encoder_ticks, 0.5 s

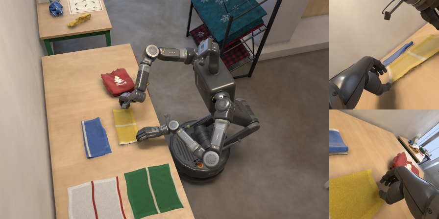R joints 114 10 -117 80 75 -94 128, 602 -110 821, 4 -6 -100, 51 -86 7, 21, tips 13 30 123, 23 66 127, 3 66 125, -13 67 122, -28 68 109. L joints 64 54 -73 126 -5 -62 80, 558 161 821, 58 -8 -81, -80 11 -59, 33, tips 15 -23 124, 21 -71 125, 4 -71 125, -12 -71 122, -28 -73 109. Torso joints 172. Base. Camera 812 1135 2383, -23 -58 -78, -95 30 6
3345,2162,719,2954,2901,983,3501,21,13,30,123,23,66,127,3,66,125,-13,67,122,-28,68,109,2776,2661,1212,3476,1992,1338,2953,33,15,-23,124,21,-71,125,4,-71,125,-12,-71,122,-28,-73,109,172,0,0,2048

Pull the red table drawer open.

3420,2192,718,3060,2868,991,3454,39,14,21,124,22,73,126,4,72,125,-13,73,122,-27,74,109,2833,2759,1245,3570,2154,1332,2898,43,15,-18,124,21,-76,125,4,-76,125,-12,-77,122,-28,-78,110,171,0,0,2048
